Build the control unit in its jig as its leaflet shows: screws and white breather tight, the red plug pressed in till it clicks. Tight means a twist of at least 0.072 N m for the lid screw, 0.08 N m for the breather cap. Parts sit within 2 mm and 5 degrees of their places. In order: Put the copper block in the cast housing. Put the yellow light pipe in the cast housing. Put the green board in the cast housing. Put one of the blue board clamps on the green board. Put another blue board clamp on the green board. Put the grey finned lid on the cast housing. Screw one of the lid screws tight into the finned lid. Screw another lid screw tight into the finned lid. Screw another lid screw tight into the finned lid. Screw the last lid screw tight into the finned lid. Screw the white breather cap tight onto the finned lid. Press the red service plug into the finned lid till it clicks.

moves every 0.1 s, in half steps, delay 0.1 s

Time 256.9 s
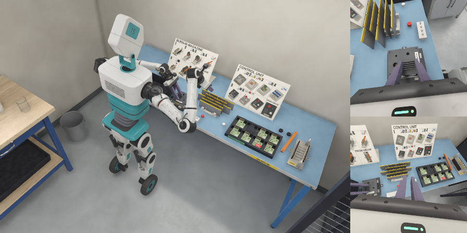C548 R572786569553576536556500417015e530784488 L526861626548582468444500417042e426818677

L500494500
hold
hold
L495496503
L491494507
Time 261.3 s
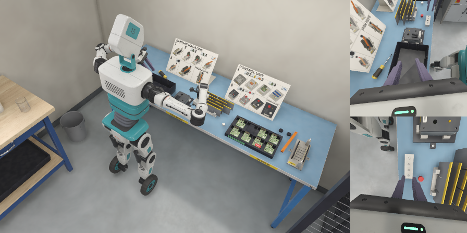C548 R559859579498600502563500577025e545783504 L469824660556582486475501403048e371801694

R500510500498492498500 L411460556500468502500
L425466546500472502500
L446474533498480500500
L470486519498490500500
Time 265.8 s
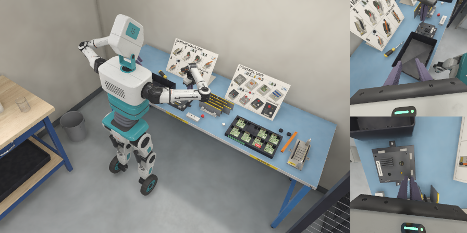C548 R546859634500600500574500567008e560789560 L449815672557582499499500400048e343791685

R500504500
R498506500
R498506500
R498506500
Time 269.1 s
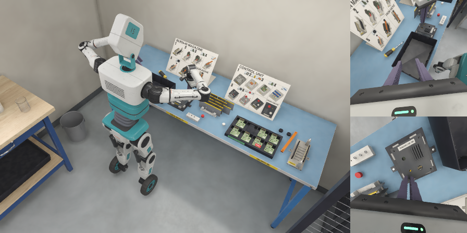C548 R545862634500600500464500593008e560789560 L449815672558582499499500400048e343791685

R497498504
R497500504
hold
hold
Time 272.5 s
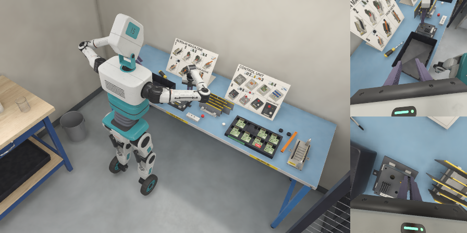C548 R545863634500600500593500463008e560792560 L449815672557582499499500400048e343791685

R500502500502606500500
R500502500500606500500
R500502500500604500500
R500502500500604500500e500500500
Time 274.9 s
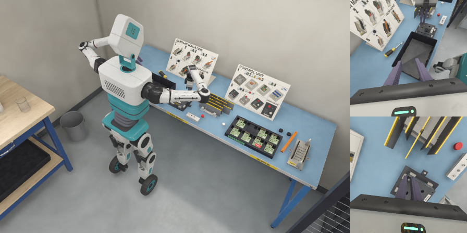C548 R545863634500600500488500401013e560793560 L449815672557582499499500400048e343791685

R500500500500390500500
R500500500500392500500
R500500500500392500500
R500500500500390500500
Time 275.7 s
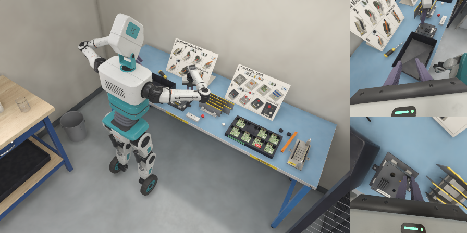C548 R545863634500600500600500498013e560791560 L449815672558582499499500400048e343790685

R500500500500390500500
R500500500500392500500
R500500500500392500500e502490500
R500500500500390500500
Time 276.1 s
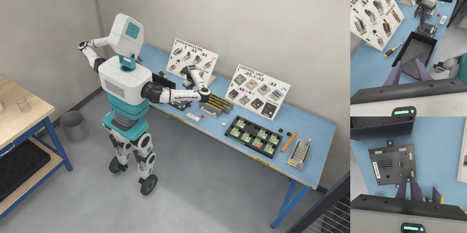C548 R545864634500600500568500573013e560791560 L449815672557582499499500400048e343791685

R500500500498390500500
R500500500498392500500
R500500500500392500500
R500500500500390500500
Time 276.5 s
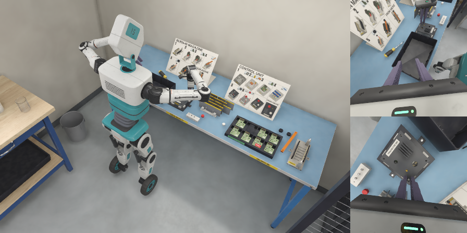C548 R545864634500600500491500600013e560790560 L449815672557582499499500400048e344792685

R500500500500390500500
R500502500500392500500e500494502
R500502500500392500500
R502500500500390500500
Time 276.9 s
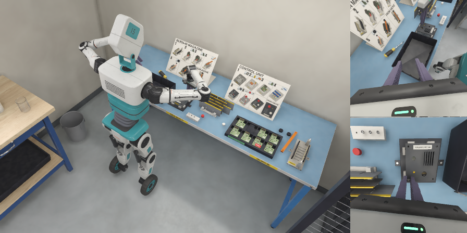C548 R545864634500600500420500560013e560789560 L449815672558582499499500400048e343791685

R500502500498416500500
R500504500500460498500
R500506500
hold
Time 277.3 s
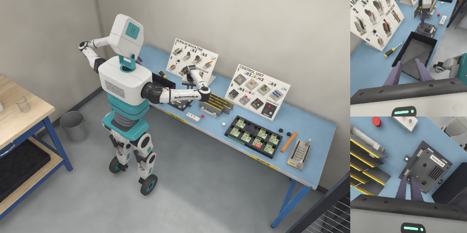C548 R545864634500600501401500515013e560789560 L449815672558582499499500400048e343791685

hold
R500502500
R500498498498502500487
hold
R500498500
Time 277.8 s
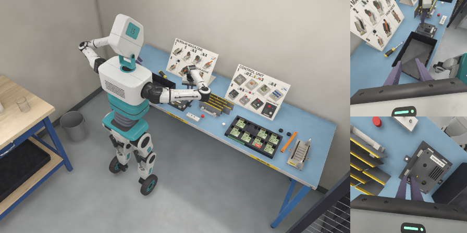C548 R545864634500600500401500515013e560789560 L449815672557582499499500400048e343791685

R500498502
hold
hold
R500498500500508500500
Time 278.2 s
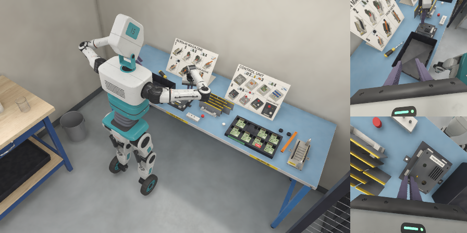C548 R545863634500600500401500516008e560789560 L449815672557582499499500400048e343791685

R500498500502546500500
R500498500502588500500
R500498500500606500500e500498502
R500500500500608500500
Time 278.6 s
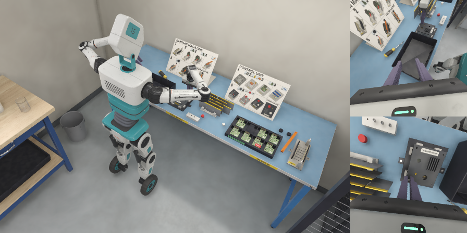C548 R545863634500600500418500558008e560789560 L449815672557582499499500400048e343791685

R500500500500608500500
R500500500500608500500
R500500500502610500500
R500500500502610500500e500500498
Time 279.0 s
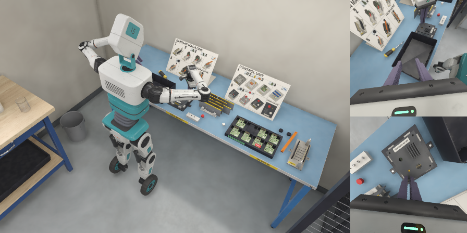C548 R545863634500600500487500599008e560790560 L449815672557582499499500400048e343791685

R500500500500608500500
R500500500500608500500
R500500500500610500500
R500500500500610500500e500500498
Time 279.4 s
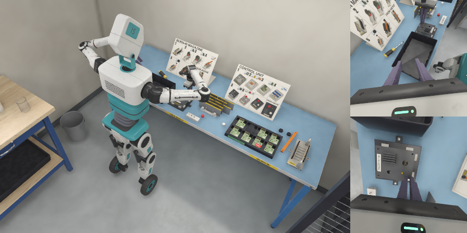C548 R545863634500600500565500576008e560790560 L449815672557582499499500400048e343791685

R500500500502608500500
R500500500502608500500
R500500498500610500500
R500500498500610500500
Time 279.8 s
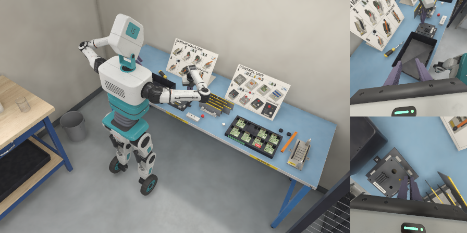C548 R545864634500600500600500503008e560791560 L449815672558582499499500400048e343791685

R500500500500608500500e500500500
R500500500500608500500
R500500500500610500500
R500500500500610500500
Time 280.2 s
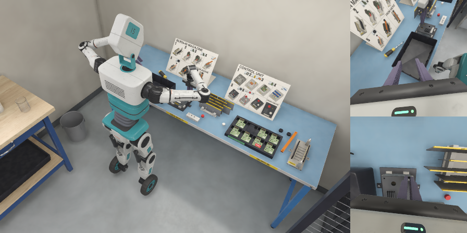C548 R546864634500600500569500428008e560792560 L449815672558582499499500400048e343791685

R498500500500608500500e500502500
R498500500500608500500
R498500500500610500500
R500500500502610500500
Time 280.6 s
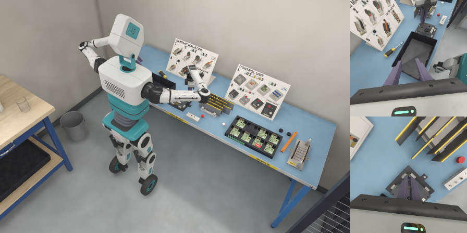C548 R546864634500600500492500400008e559793560 L449815672557582499499500400048e343791685

R500500500502608500500e500500498
R500500500500600500514
R500500500500562500505
R500500500500522500500
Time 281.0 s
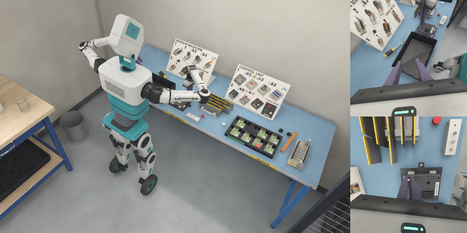C548 R545864634500600500426500433008e559793560 L449815672557582499499500400048e343791685

hold
hold
hold
R500500500500492500500
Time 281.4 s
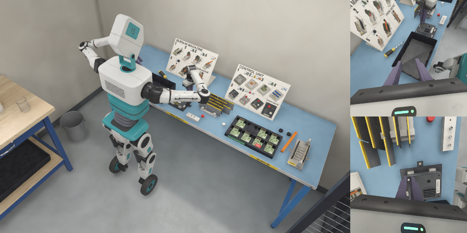C548 R545864634500600500423500436013e559794560 L449815672557582499499500400048e343791685

R500500500500454500500
R500500500500412500500
R500500500500394500500
R500500500500392500500
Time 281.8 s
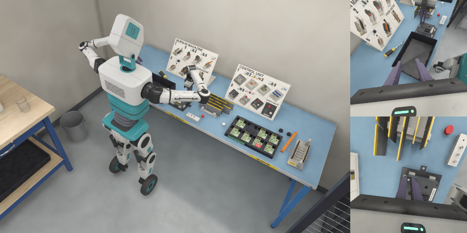C548 R545864634500600500459500409013e559793560 L449815672557582499499500400048e343791685

R500500500500392500500e502488500
R500500500500390500500
R500498500500390500500
R500498500500392500500
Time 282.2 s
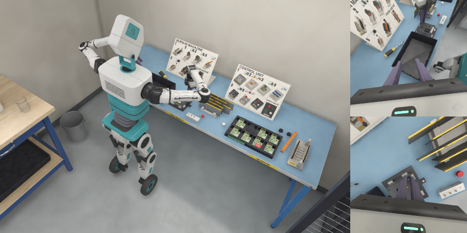C548 R545864634500600500540500408013e560792560 L449815672557582499499500400048e344792685

R500500500500392500500
R500500500500390500500
R500500500500390500500
R500500500500392500500
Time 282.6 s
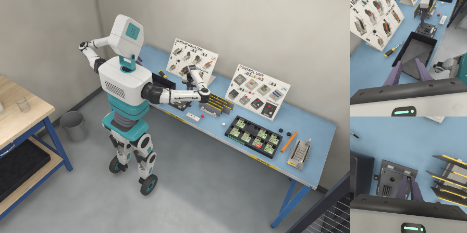C548 R545863634500600500598500478013e560792560 L449815672557582499499500400048e344792685

R500500500500392500500e500492500
R500500500500390500500
R500500500500390500500
R500502500500392500500
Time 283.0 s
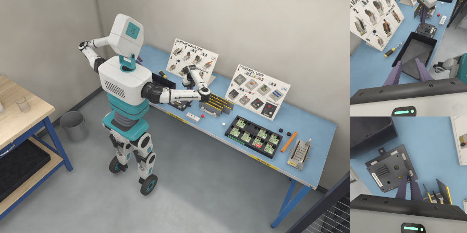C548 R545863634500600500587500549013e560790560 L449815672558582499499500400048e343791685

R500500500500392500500
R500498500500390500500
R500498500498390500500e502488502
R500500500498392498500 Le504500501
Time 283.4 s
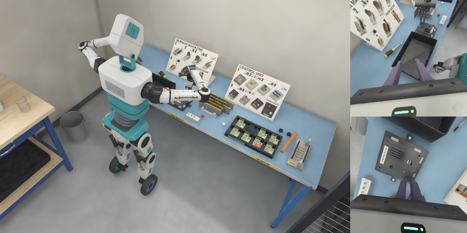C548 R545863634500600500522500598013e560791560 L449815672557582499499500400048e343791685

R500500500500392500500
R500500500500390500500
R500502498500390500500
R500500500500392500500
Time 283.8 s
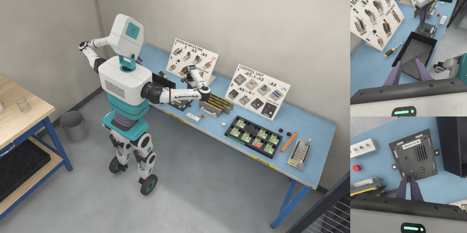C548 R545863634500600500442500582013e560788560 L449815672558582499499500400048e343791685

R500500500498392500500
R500500500498398500500
R500500500500436500500
hold
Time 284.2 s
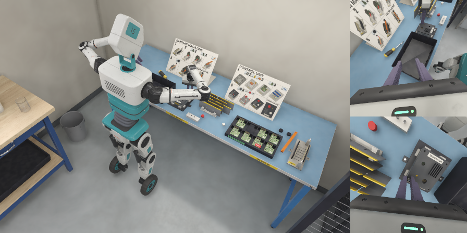C548 R545863634500600500402500519013e560788560 L449815672557582499499500400048e343791685

hold
hold
R500500500500500500487
hold
hold
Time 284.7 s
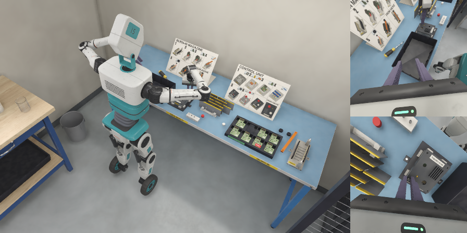C548 R545863634500600500401500515008e560788560 L449815672557582499499500400048e343791685

hold
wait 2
R500500500500526500500
R500500500500570500500
R500500500500598500500
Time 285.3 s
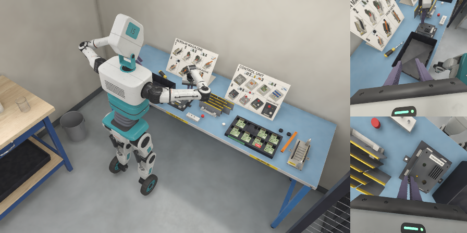C548 R545863634500600500403500523008e560788560 L449815672557582499499500400048e343791685

R500500500500606500500
R500500500500608500500
R500500500500610500500e500500500
R500500500500610500500
